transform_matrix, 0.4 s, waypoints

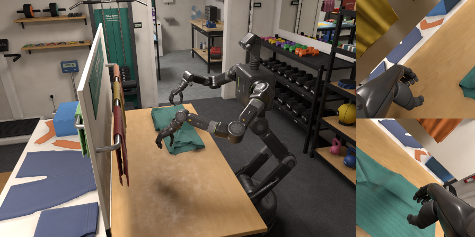R 478 -300 963, 0 0 -100, 99 16 0, 40, tips 15 19 124, 21 74 125, 4 74 125, -12 75 121, -28 77 109. L 609 269 944, 0 0 -100, -99 10 0, 40, tips 15 -19 125, 21 -75 125, 4 -74 125, -12 -74 121, -28 -77 109. Base. Camera 679 1729 1837, -9 -89 -44, -99 12 -3
right matrix: -0.162 0.987 0.001 0.478 0.987 0.162 0.001 -0.300 0.001 0.001 -1.000 0.963; gripper: 0.040; thumb: 0.015 0.019 0.124; index: 0.021 0.074 0.125; middle: 0.004 0.074 0.125; ring: -0.012 0.075 0.121; little: -0.028 0.077 0.109
left matrix: -0.103 -0.995 -0.001 0.609 -0.995 0.103 0.003 0.269 -0.003 0.001 -1.000 0.944; gripper: 0.040; thumb: 0.015 -0.019 0.125; index: 0.021 -0.075 0.125; middle: 0.004 -0.074 0.125; ring: -0.012 -0.074 0.121; little: -0.028 -0.077 0.109
base: 0.000 0.000 0.000

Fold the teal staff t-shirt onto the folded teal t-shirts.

right matrix: -0.213 0.977 0.000 0.474 0.977 0.213 0.002 -0.286 0.002 0.001 -1.000 0.962; gripper: 0.031; thumb: 0.015 0.024 0.124; index: 0.021 0.070 0.125; middle: 0.004 0.069 0.125; ring: -0.012 0.070 0.121; little: -0.028 0.072 0.109
left matrix: -0.146 -0.989 0.007 0.606 -0.989 0.146 0.013 0.266 -0.014 -0.005 -1.000 0.944; gripper: 0.031; thumb: 0.015 -0.024 0.125; index: 0.021 -0.070 0.125; middle: 0.004 -0.070 0.125; ring: -0.012 -0.070 0.121; little: -0.028 -0.072 0.109
